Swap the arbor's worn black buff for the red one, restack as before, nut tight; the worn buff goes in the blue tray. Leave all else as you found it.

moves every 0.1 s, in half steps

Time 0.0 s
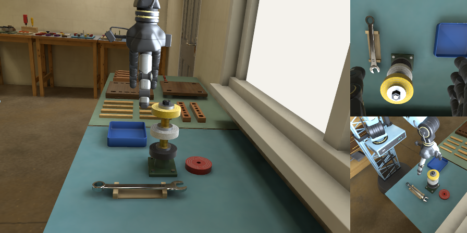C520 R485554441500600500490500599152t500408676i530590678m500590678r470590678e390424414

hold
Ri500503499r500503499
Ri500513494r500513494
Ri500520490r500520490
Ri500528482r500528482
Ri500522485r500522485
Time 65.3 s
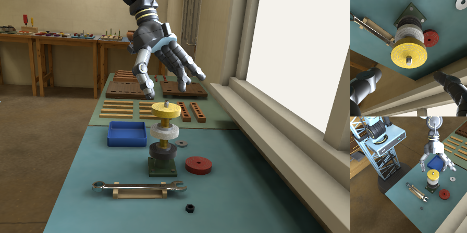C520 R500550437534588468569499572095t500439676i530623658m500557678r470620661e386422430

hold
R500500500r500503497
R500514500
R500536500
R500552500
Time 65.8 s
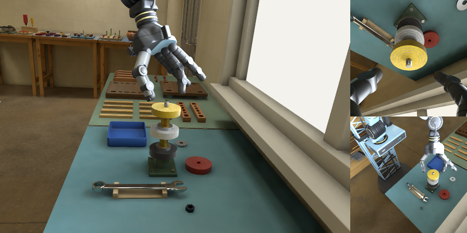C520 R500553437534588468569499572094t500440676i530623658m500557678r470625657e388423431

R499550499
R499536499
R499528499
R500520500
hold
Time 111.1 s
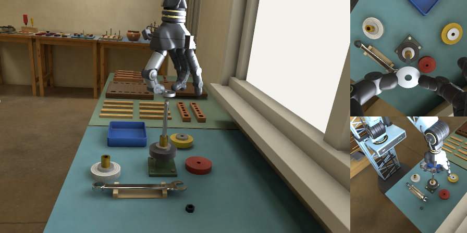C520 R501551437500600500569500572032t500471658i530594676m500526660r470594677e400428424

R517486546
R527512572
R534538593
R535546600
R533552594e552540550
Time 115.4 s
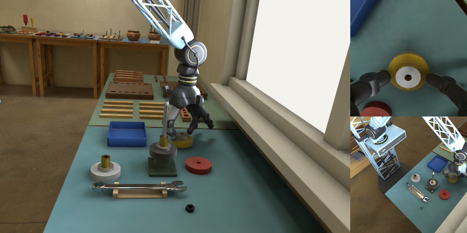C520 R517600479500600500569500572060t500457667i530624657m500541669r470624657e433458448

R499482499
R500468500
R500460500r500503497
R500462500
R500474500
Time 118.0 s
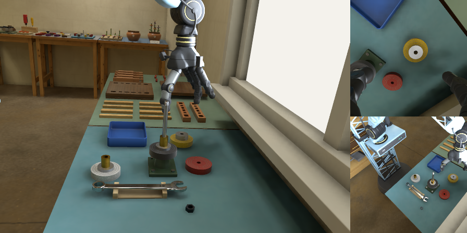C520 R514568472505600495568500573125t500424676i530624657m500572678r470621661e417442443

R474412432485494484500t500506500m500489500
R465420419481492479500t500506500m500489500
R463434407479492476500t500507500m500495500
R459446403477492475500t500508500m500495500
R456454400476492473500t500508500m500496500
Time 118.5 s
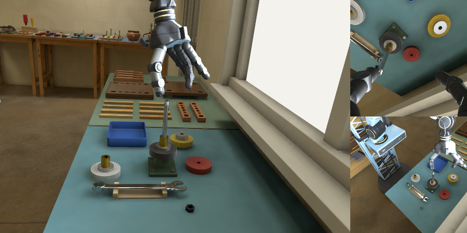C520 R506551453523596482563499577107t500432676i530624657m500561678r470621661e394427438

R460472407479492476500t500509500
R470500428483494481500t500499500m500494500r500503497
R481518455489496488500m500499500r500504496
Rt500500499
Rt500505499
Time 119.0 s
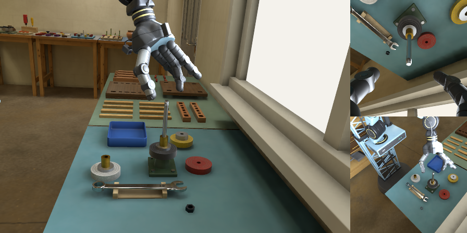C520 R500550437538589473559499580099t500435676i530624657m500557678r470620661e382421436

R500500500t500505500m500495500r500504497
Rt500502500m500501500r500505496
R499506499t500502500m500501500
R500528500
R501554499
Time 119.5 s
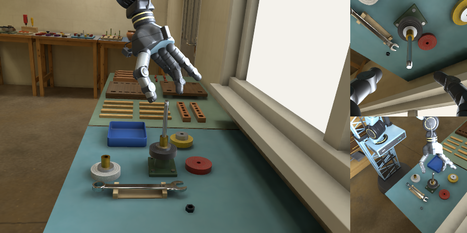C520 R500553437537589472560500580094t500439676i530624657m500557678r470623658e383422436

R503578500
R500588500499500499500
R497594500
R499596499
R500596500
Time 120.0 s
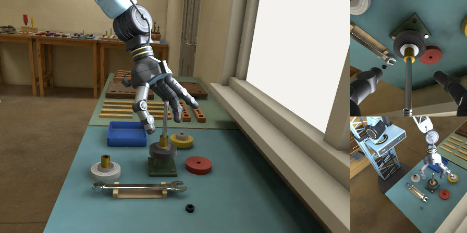C520 R500576437538588472560500580094t500440676i530624657m500557678r470623658e395429445

R500592500
R499574501
R497556500
R499538499
R499526499
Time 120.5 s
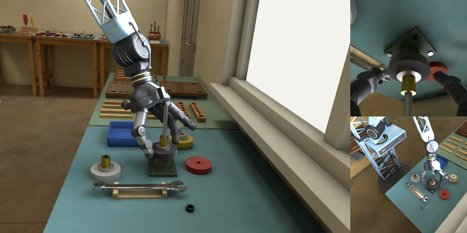C520 R500591437538588472560500580094t500440676i530624657m500557678r470623658e405437455

R500512500
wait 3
R500500500t500503500m500496500
R501500501t500506500m500493500
Rt500510500m500490500
Rt500510500m500489500
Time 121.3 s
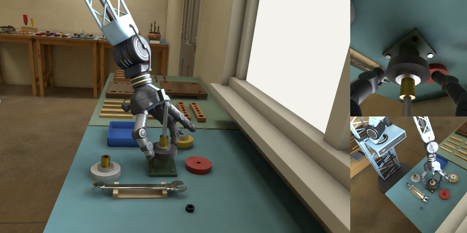C520 R500593437538588472560500580087t500443676i530624657m500553678r470623658e406438456

Rt500509500m500488500
Rt500499500m500499500
Rt500504500i500499501m500492499r500500499
Rt500510499i500495504m500483497r500496503
Rt500516498i500492507m500477496r500493506
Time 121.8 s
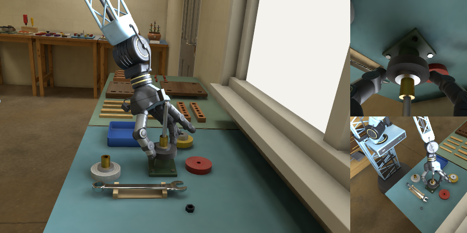C520 R500593437538588472559500580074t500449676i530622660m500546678r470618663e406438456

Ri500492506r500493506
Rt500517498i500492506m500476496r500494504
Ri500492506r500495504
Ri500492505r500495503
R500498500i500492505r500494504
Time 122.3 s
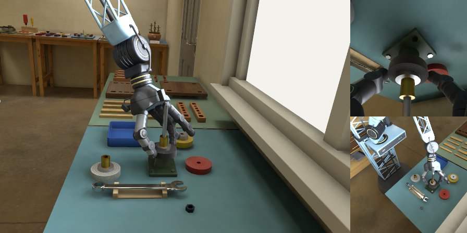C520 R500593437538588472560500580068t500452676i530609669m500543678r470609669e406438456

Ri500492505
Ri500492505m500478495r500495503
hold
R500498500
Rr500498501
hold
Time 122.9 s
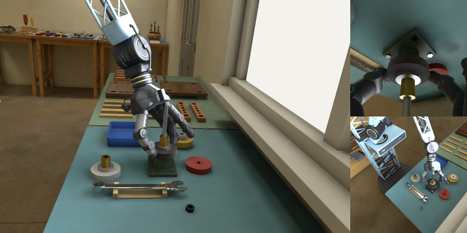C520 R500592437538588472560500580070t500452676i530600675m500545678r470603673e406438456

R500496500
Rr500498501
R500494500
R500490500
R500476500
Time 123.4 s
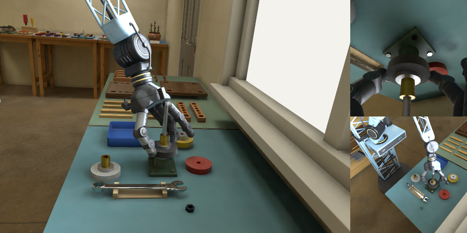C520 R500591437538588472560500580073t500450676i530600675m500546678r470601674e406437455

R499460499
R499448499
R500444500r500498501
R500442500
R500444500
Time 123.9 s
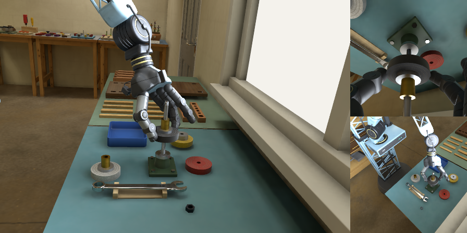C520 R500578437538588472559500580073t500450676i530600675m500547678r470599675e399431448

R499444501
R500444500
R500444500
R500444500
R500444500
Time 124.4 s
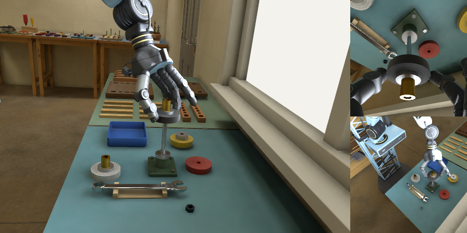C520 R500564437538588472559500580073t500450676i530600675m500547678r470599675e391426441

R500444500
R500444500
R500444500
R500448500
R500456500
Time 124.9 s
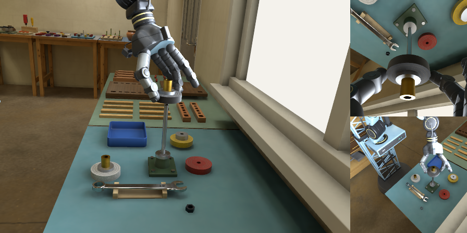C520 R500551437538588472559500580073t500450676i530600675m500547678r470599675e383422437

R501474499
hold
hold
hold
hold
R491484514
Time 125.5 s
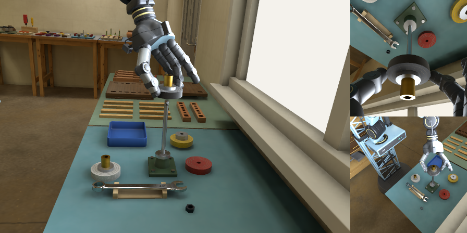C520 R500549437538588472560500580073t500450676i530600675m500547678r470599675e382421436

R481476530500498500500
R463488557500496500500
R449516578499494501500
R441536596499494501500
R438538599500494500500
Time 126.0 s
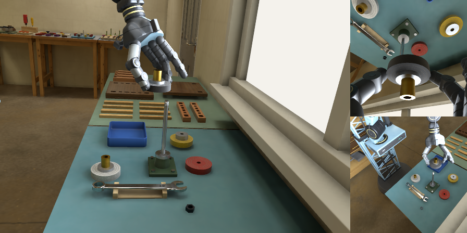C520 R491549452539588473557501582073t500450676i530600675m500547678r470599675e377420438

R438540596500494500500
R438546593501494501500
R443558589501494501500
R447572579501494501500
R457586566
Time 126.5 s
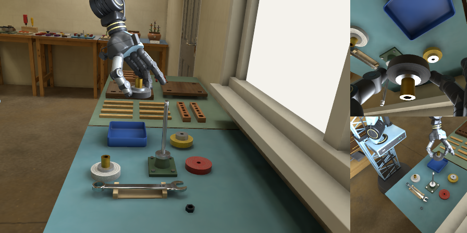C520 R476563475540588475553500585073t500450676i530600675m500547678r470599675e378422448

R464598556500496500500
R474606540
R481604527
R489586512
R494562505503498500500
